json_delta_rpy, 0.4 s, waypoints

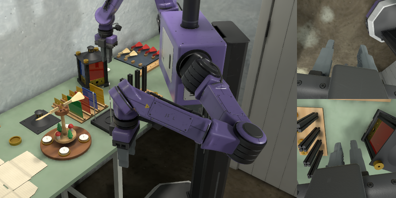R 348 -314 211, 1 2 -100, 83 -56 0, 16. L 329 430 271, 0 0 -100, -43 -90 0, 46. Base. Camera 400 1203 986, -14 -82 -55, -99 15 2

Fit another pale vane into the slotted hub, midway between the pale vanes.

{"right": {"position": {"x": -38.4, "y": -85.9, "z": -9.9}, "rotation": {"roll": -0.3, "pitch": 0.6, "yaw": -44.1}}, "left": {"position": {"x": 0.2, "y": -0.2, "z": 0.0}, "rotation": {"roll": -0.3, "pitch": -0.1, "yaw": 0.9}}}
